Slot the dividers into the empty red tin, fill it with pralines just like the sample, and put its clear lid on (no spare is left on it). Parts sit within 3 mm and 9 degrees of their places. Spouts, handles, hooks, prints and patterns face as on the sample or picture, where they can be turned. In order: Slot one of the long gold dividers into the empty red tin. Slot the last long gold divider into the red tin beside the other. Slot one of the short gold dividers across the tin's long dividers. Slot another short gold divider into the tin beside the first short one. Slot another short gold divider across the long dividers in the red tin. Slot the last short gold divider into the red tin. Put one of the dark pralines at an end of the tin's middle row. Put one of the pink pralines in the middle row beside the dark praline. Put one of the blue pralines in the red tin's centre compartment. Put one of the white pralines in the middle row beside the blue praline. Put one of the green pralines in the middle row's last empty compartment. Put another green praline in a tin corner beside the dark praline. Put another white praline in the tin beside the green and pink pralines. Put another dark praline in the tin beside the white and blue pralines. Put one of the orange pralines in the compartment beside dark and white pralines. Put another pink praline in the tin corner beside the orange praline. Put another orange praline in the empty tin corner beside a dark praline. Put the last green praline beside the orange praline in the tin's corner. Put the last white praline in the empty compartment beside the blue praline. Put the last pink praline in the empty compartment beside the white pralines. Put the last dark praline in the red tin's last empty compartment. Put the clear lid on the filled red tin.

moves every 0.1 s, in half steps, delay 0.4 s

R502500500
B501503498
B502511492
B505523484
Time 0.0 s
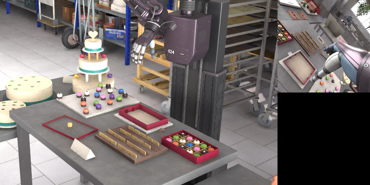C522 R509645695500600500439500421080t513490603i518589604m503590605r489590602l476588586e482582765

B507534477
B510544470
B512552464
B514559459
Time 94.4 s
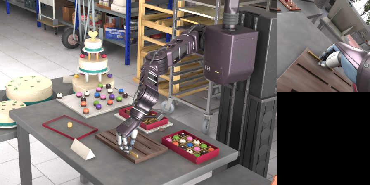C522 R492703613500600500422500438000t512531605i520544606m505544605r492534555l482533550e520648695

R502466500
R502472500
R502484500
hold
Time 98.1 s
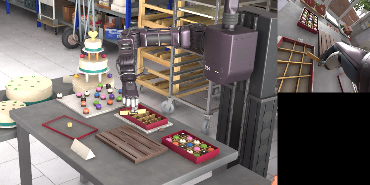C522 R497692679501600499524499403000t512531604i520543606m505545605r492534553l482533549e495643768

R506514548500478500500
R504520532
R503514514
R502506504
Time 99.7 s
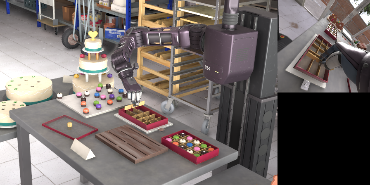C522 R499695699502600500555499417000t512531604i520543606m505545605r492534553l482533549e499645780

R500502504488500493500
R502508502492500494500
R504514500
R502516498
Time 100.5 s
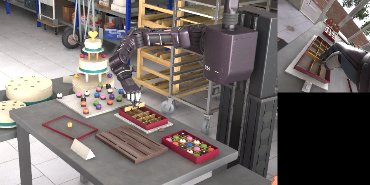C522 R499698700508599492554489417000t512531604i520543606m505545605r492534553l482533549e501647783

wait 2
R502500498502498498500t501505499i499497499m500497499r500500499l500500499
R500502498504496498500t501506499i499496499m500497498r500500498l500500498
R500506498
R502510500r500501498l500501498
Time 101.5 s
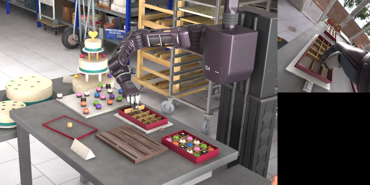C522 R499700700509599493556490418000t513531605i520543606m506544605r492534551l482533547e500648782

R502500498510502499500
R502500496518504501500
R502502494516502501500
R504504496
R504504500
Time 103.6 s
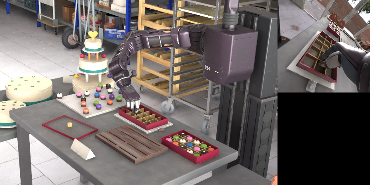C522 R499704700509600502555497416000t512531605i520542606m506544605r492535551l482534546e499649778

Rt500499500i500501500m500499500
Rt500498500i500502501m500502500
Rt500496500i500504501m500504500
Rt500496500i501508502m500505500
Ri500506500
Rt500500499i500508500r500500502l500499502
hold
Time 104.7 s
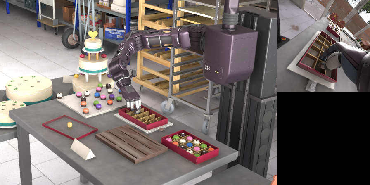C522 R499704700509600502555497416011t512527604i521552607m506550605r492535552l482533547e499649778

R502484498500500504500r500500501
R504462500498500508500
R504444500497500512500r500499501l500500501
R504438500497500512500e501464514
R504450500498500508500
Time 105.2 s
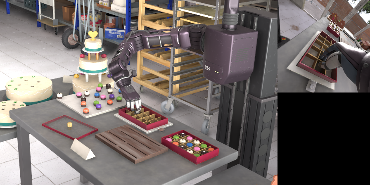C522 R499703699508600502555497416009t512528605i520551606m506550605r492535554l482533549e499648778

R504474500
hold
hold
hold
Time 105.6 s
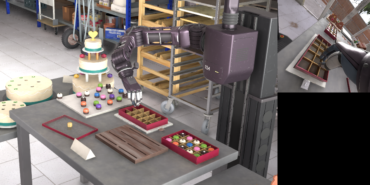C522 R499692700500600500555500416009t512528605i520551606m506550605r492534555l482533550e499642781

Rt500499500i500502500m499500500
Rt500491501i500511502m499495495
Rt500477502i498525502m499486480
Rt500467500i494533499m499487467
Rt501469497i495528496m501493465
Ri495516496m501499479
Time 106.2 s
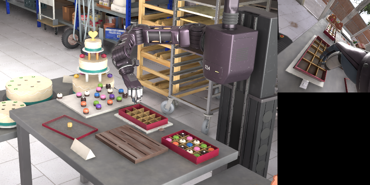C522 R499692700500600500555500416010t512528605i519551606m505550605r492534555l482533550e499642781

Rm501500491
Rt500496499m500500496
Rm500501497
hold
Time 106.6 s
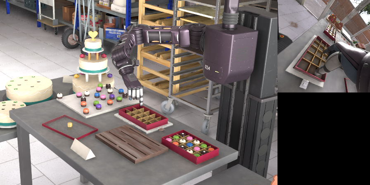C522 R499692700500600500555500416052t513496605i515585605m505536569r492534555l482533550e499642781

Rt500506501i500497501
R497496514500506500500t500512501i500488501
R492496532500514500500t500514501
R488496549500526502500t500513500i500487500
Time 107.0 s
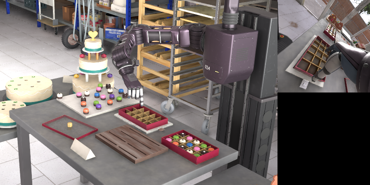C522 R499692700500600500555500416061t513489603i513589604m505537563r492534555l482533550e499642781

R489498555500534502500t500512500i500488500
R489498557500540500500t500513500i500487500
R489498555500540500500t500504500i500497500
R489498555500540500500t501514498i501488498m500500499r500500499l500500499
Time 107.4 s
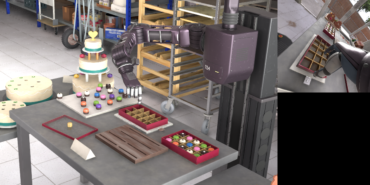C522 R497691705500600500547500412041t513503604i513576605m505537562r492534555l482533550e502641787

R487500555500540500500t500502500i500495500m500499500r500500501l501500500
R487500555500540500500t500502500m500499500l501500500
R487500553500540500500t500505500i500494500r500500501
R487500553500540500500t501521495i502480495m500500498r500500498l500500498
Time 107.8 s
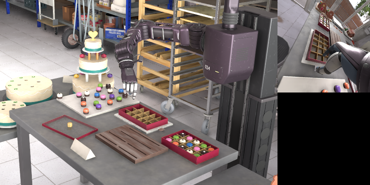C522 R495691716500600500521500402025t513514604i513566605m505537562r492534555l482533550e510639800

R487500555502540500500t500503500i500497500m500501500r500500499l499500500
R487500555502540500500t499495501i499507501
R487500555500540500500r500500501l500500501
R489504553500536500500
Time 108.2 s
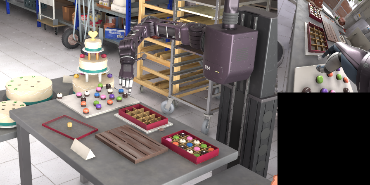C522 R492691728500600499493499400010t513523604i514554604m505536562r492534556l483533550e520637810

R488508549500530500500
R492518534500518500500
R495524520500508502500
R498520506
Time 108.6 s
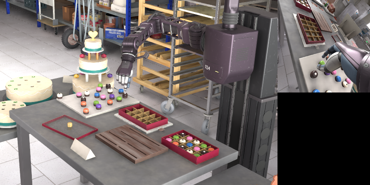C522 R489691739500600500466500406017t512519605i513560605m505537562r492534555l482533550e529635817

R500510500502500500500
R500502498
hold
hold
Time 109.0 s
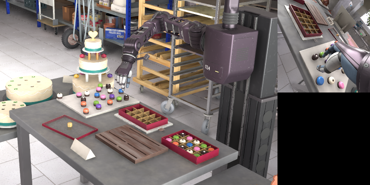C522 R488695744500600499458499409019t512518605i513561605m505537562r492534555l482533550e532634819

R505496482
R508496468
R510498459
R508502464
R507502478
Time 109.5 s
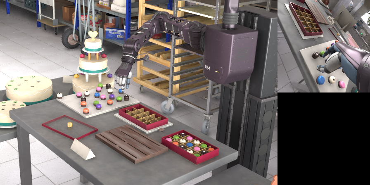C522 R488696744500600500458500409019t512518605i513561605m505537562r492534555l482533550e531634819

R503500490
hold
hold
hold
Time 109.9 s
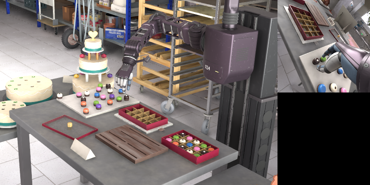C522 R489696737500600500459500409019t512518605i513561605m505537562r492534555l482533550e527635816

R502510498
R502520500
R502526500
R502526500
R502522498
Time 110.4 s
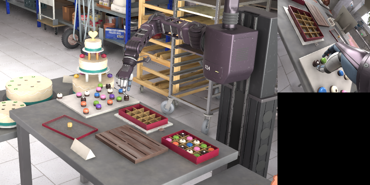C522 R489696737500600500459500409019t512518605i513561605m505537562r492534555l482533550e527636816

R502516498
hold
hold
hold
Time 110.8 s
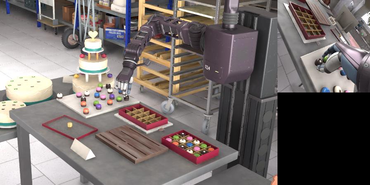C522 R490701737500600500459500409019t512518605i513561605m505537562r492534555l482533550e526636815

Rt500506500i500490500
hold
Rt500506500i500495500
Rt500501500i500498500
Rt501504499i501497499m500500499r500500499l500500499
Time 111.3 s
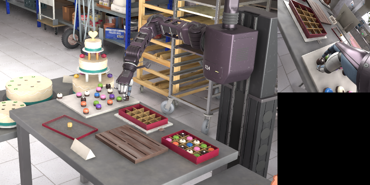C522 R490702737500600500459500409018t512518605i513561605m505537562r492534555l482533550e526637815

Rt501503499i501496499m500500498r500500498l500500498
Rt501504499i501495499
R500496498t500504499m500500498r500500498
R500492498i500496499
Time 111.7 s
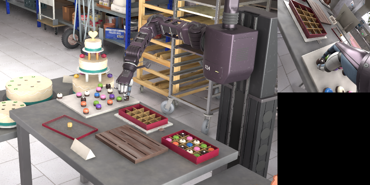C522 R490702737500600500459500409012t512522605i513555606m505537562r492534555l482533550e526637815

R502488498
R502486498
R502486498
R502488500
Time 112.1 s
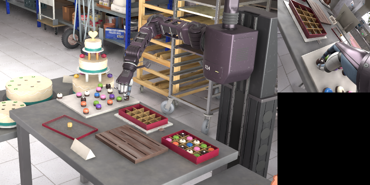C522 R489701737500600500459500409011t513522604i513554606m505537560r492534553l482533548e526636815

hold
R500498498
hold
hold
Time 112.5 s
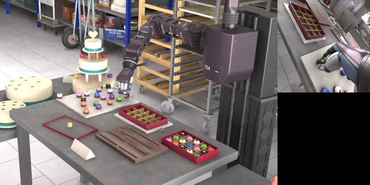C522 R490699737500600500459500409011t512522604i513554605m505537560r492534553l482533548e527636815

hold
hold
R502482498
R504466496
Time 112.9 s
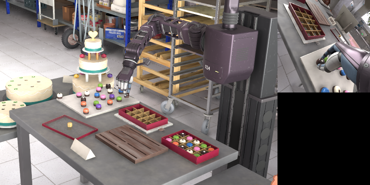C522 R490699737500600500459500409011t512522604i513554605m505537560r492534553l482533548e527636815

R509464484
R516474465
R527486441
R536492420500498500500
R543496404e435518445
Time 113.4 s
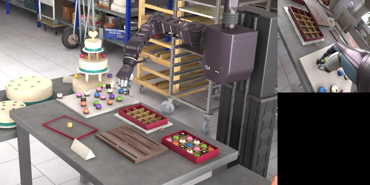C522 R490694736500600500459500409011t512522604i513554605m505537560r492534553l482533548e527635816

R547500397500496500500e428518428
R549500397e428518416
R549500397500498500500
R549500397498498500500
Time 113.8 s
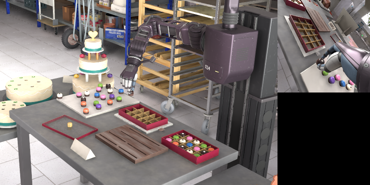C522 R497692722500600500459500409011t512522604i513554605m505537560r492534553l482533548e518638808

R549500399
R547498403500498500500
R543498410500496500500
R538500420e475508405
